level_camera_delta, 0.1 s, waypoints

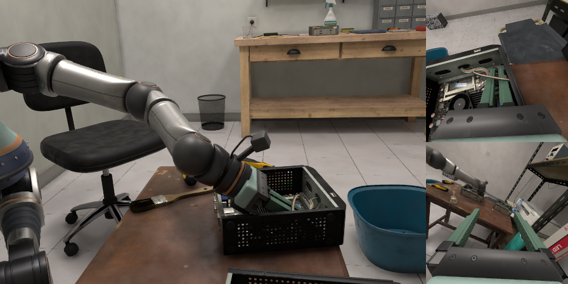R -503 136 473, 100 7 -7, -4 -38 -92, 80. L 148 326 545, 83 55 -6, -10 5 -99, 7. Camera 358, -1 31 95, 100 5 0

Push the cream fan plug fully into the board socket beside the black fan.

R501500500500500500500 L499515499501500501493
